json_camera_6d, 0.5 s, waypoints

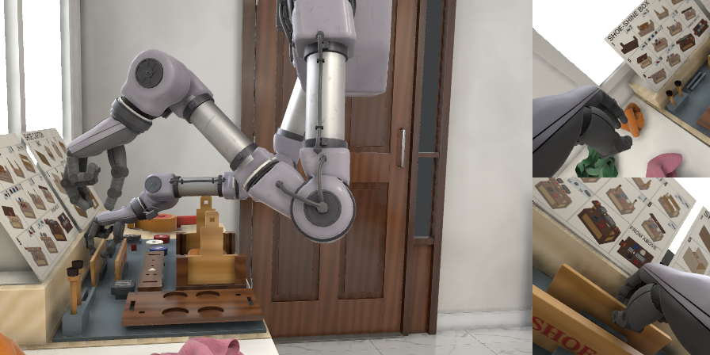R -435 191 1409, -36 93 5, -92 -34 -20, 12, tips 15 33 124, 22 60 125, 5 60 125, -11 40 66, -27 38 59. L -268 38 864, -2 99 12, 99 4 -9, 21, tips 15 -29 124, 22 -65 125, 5 -65 125, -11 -40 66, -27 -38 59. Base. Camera 438, 2 -99 -12
{"right": {"position": [-0.435, 0.191, 1.409], "rotation": [0.167, 0.117, -0.979, -0.919, -0.342, -0.197], "gripper": 0.012, "thumb": [0.015, 0.033, 0.124], "index": [0.022, 0.060, 0.125], "middle": [0.005, 0.060, 0.125], "ring": [-0.011, 0.040, 0.066], "little": [-0.027, 0.038, 0.059]}, "left": {"position": [-0.268, 0.038, 0.864], "rotation": [0.098, -0.114, 0.989, 0.995, 0.036, -0.095], "gripper": 0.021, "thumb": [0.015, -0.029, 0.124], "index": [0.022, -0.065, 0.125], "middle": [0.005, -0.065, 0.125], "ring": [-0.011, -0.040, 0.066], "little": [-0.027, -0.038, 0.059]}, "base": [0.000, 0.000, 0.000]}

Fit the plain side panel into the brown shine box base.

{"right": {"position": [-0.435, 0.192, 1.409], "rotation": [0.166, 0.117, -0.979, -0.919, -0.342, -0.197], "gripper": 0.003, "thumb": [0.015, 0.037, 0.124], "index": [0.022, 0.056, 0.125], "middle": [0.005, 0.055, 0.125], "ring": [-0.011, 0.040, 0.066], "little": [-0.027, 0.038, 0.059]}, "left": {"position": [-0.268, 0.038, 0.864], "rotation": [0.098, -0.114, 0.989, 0.995, 0.035, -0.095], "gripper": 0.021, "thumb": [0.015, -0.029, 0.124], "index": [0.022, -0.065, 0.125], "middle": [0.005, -0.065, 0.125], "ring": [-0.011, -0.040, 0.066], "little": [-0.027, -0.038, 0.059]}, "base": [0.000, 0.000, 0.000]}
